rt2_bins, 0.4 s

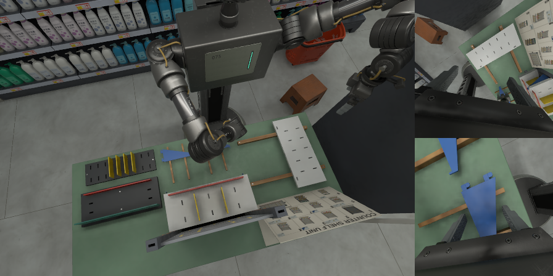R 302 -118 -7, -6 -34 -94, -98 18 0, 80. L 381 380 428, 0 0 -100, 71 -70 0, 110. Base. Camera 667 -220 1109, -35 8 -93, 23 97 -1

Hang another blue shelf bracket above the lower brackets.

0 128 128 128 128 128 128 162 128 128 128 128 128 128 0 128 128 128
